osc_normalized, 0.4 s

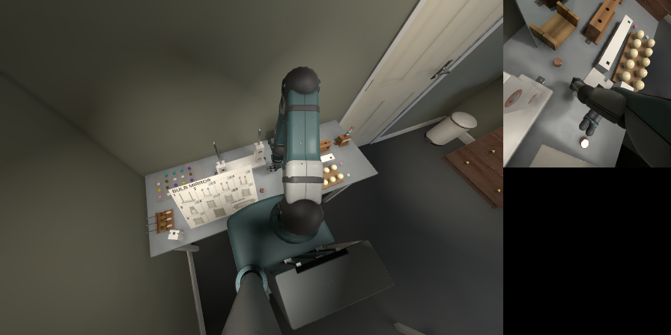R 412 -83 137, 11 59 -80, -17 -78 -60, 0, tips 79 73 75, 20 40 112, 5 40 110. Base. Head -18 62. Camera 2 153 1028, 45 -14 -88, -31 -95 0

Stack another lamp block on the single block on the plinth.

[-0.029, 0.149, 0.186, 0.011, 0.014, 0.440, 0.99, 0.000, 0.000, 0.000, 0.000, 0.000, 0.000, 0.000, 0.000, 0.000, 0.000, 0.000, 0.000, 0.000, 0.000]
